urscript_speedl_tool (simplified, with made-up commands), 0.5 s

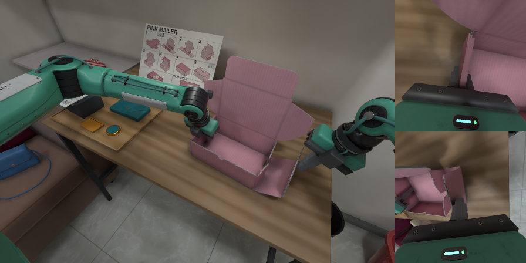R 283 410 289, -28 94 19, 77 34 -55, 0. L 32 502 483, 19 94 27, 82 0 -57, 10. Base. Camera 523, 0 70 71, 100 0 0

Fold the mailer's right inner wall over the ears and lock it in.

right: speedl(in_tool([-0.002, -0.146, 0.027, -0.05, 0.00, -0.01]), a=5)
right: rq_move(157)
left: speedl(in_tool([0.000, -0.001, 0.000, 0.00, 0.00, 0.00]), a=5)
left: rq_move(237)
set_base([0.000, 0.000, 0.000])
